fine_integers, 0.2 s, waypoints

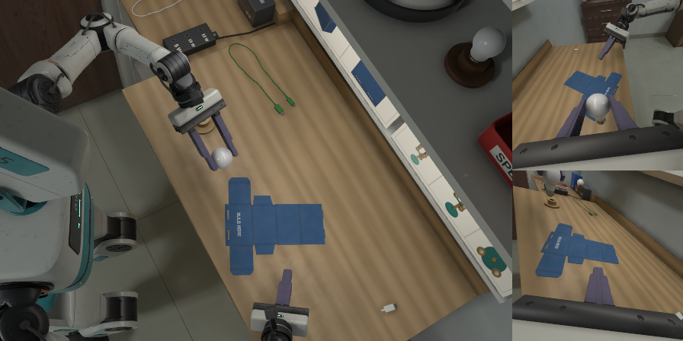R 607 -134 64, 30 79 -53, 95 -22 21, 0. L 460 151 171, 42 -61 -67, -83 -56 -1, 53. Base. Camera 374 -364 1373, 13 37 -92, 99 -9 10
60737,-13402,6434,-18018,-16078,-11867,0,45989,15084,17122,22671,-12168,10123,5334,0,0,0

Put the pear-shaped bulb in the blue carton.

60724,-13502,6335,-18027,-16006,-11781,0,46627,13157,15736,23159,-13718,8745,4537,-11,-2,2
